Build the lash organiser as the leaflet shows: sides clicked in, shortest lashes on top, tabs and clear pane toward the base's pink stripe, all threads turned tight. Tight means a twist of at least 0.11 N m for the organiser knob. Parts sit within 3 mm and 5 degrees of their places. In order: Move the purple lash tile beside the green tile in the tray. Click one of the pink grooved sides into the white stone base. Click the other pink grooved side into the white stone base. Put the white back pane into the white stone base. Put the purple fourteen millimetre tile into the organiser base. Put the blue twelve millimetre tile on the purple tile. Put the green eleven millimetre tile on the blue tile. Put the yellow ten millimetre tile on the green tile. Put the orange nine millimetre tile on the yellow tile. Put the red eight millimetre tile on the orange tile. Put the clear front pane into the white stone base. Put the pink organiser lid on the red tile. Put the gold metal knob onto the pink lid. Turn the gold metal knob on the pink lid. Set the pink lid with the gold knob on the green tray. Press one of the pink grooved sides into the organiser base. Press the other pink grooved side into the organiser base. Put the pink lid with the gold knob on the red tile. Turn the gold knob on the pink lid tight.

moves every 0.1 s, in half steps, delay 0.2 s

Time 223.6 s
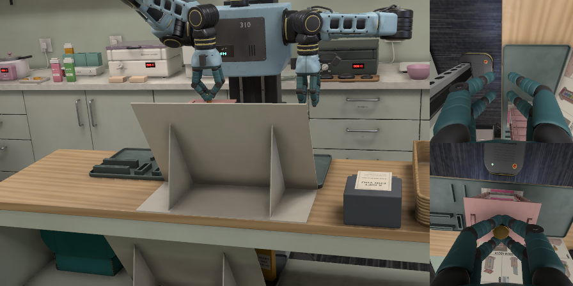C518 R487595640500600500597500477000t520495629i519506631m481506630r481494630e433520691 L558604640500600500469500405020t519518631i519482631m481483631r481517631e628558669

Rt499492501i500507501r500489501
Rt500498501r500496501
R501498502500494500500i500501500r500499500
R501500502500456500500t500501500r500501500
R500500503500414500500
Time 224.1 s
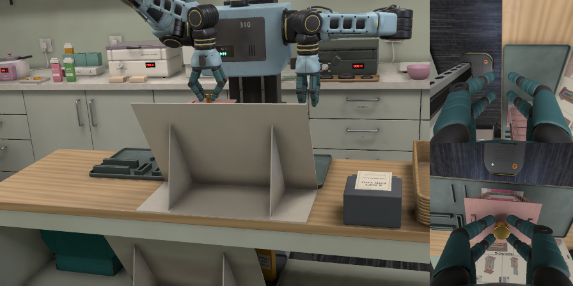C518 R486595640500600500597500477019t518482631i519517631m481517631r481481631e433520691 L558604640500600500469500405020t519518631i519482631m481483631r481517631e628558669

R497500502500382500500r500501500
R497500502500372500500
R497498502500368500500
R500498503500368500500
R500498503499368498500
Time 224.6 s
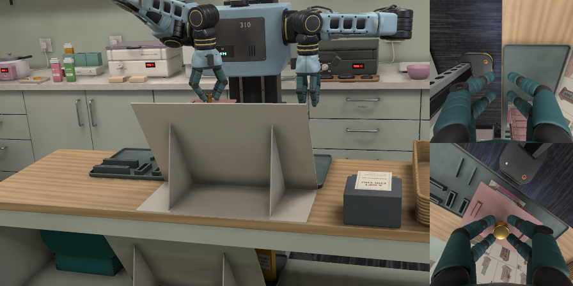C518 R486595640500600500589500545018t518483631i519517631m481517631r481482631e430525689 L558604640500600500469500405020t519518631i519482631m481483631r481517631e628558669

R500500503500368500500e490524493
R498500504500368500500
R500500503500368500500
R500500503500368500500
R500498503500368500500
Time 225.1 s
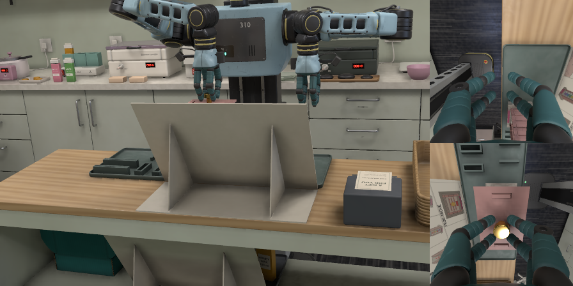C518 R487595640500600500511500599018t518483631i519517631m481517631r481483631e427531687 L558604640500600500469500405020t519518631i519482631m481483631r481517631e628558669

R498498504500368500500
R498498504500368500500e494518495
R497500502499368498500
R500500503500368497500
R500500503500368500500
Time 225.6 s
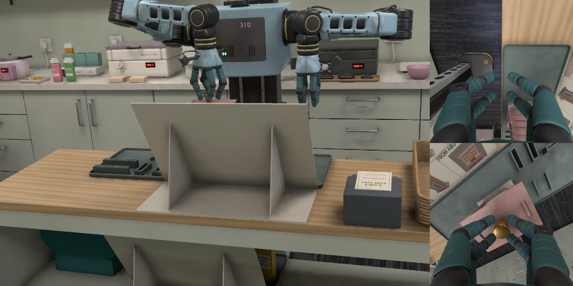C518 R487595640499600500423499563018t518483631i519517631m481517631r481483631e425536686 L558604640500600500469500405020t519518631i519482631m481483631r481517631e628558669

R500498503500368500500
R500498503500368500500
R497500502500368500500e498514497
R497500502500368500500
R498500504500368500500
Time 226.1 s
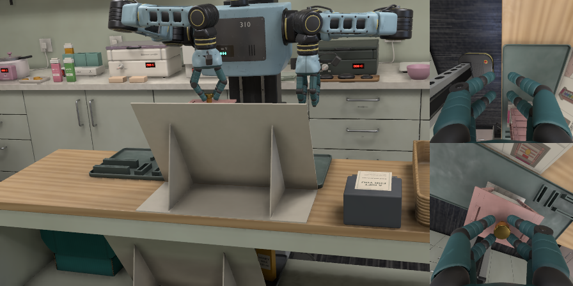C518 R487595640500600500408500461018t518483631i519517631m481517631r481483631e425540685 L558604640500600500469500405020t519518631i519482631m481483631r481517631e628558669

R500498503500368500500
R500498503502368499500
R500498503502368499500
R498500504500368500500
R498500504500368500500e499510498
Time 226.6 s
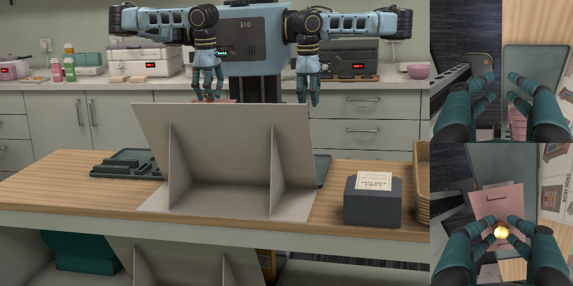C518 R487595640500600500473500404018t518483631i519517631m481517631r481483631e424544684 L558604640500600500469500405020t519518631i519482631m481483631r481517631e628558669

R498500501500374500500
R498498501500412500500
R500498503500454500500
hold
hold
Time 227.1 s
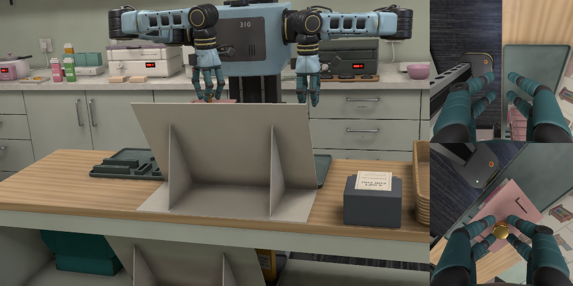C518 R487595640500600500555500417018t518483631i519517631m481517631r481483631e424545684 L558604640500600500469500405020t519518631i519482631m481483631r481517631e628558669

hold
Rt500505500i500496500m500495500r500505500
hold
Rt500505500i500496500m500495500r500505500
Rt500505500i500496500m500495500r500505500
Rt500505500i500496500m500495500r500505500
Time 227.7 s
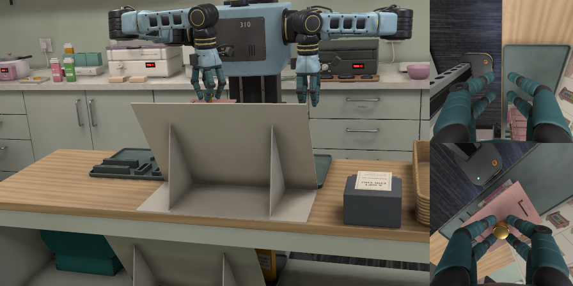C518 R487595640500600500558500418011t518487631i519514631m481513631r481486631e424545684 L558604640500600500469500405020t519518631i519482631m481483631r481517631e628558669

Rt500505500i500496500m500495500r500505500
Rt500505500i500496500m500495500r500505500
Rt500505500i500496501m500494500r500506500
Ri500495500
Ri500495500
Rt500514493i500483491m500480490r500519490
